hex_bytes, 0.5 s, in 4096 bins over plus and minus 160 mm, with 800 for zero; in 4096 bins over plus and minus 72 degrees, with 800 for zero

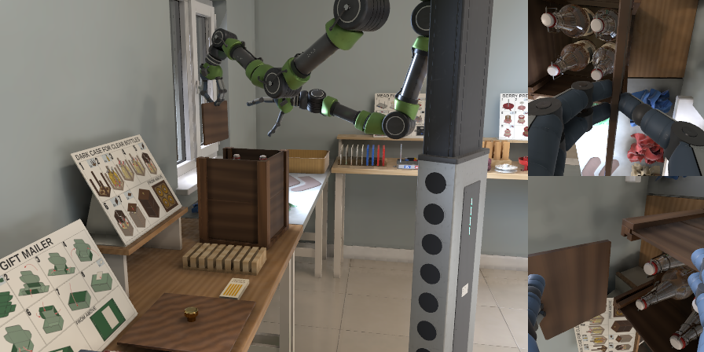R -15 201 2027, -82 57 10, 57 82 -1, 126, tips 0 -75 145, 12 74 146, -12 74 146. L -192 127 1936, 9 100 -3, -94 9 33, 1, tips 0 9 144, 12 -9 146, -12 -9 146. Base. Camera 1414, 0 21 98, 100 1 0

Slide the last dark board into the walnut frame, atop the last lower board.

7F97F981080080080000080080080080080080080080080080C80B80A8027F97FFFFF8008008008008008008008008007F580E800
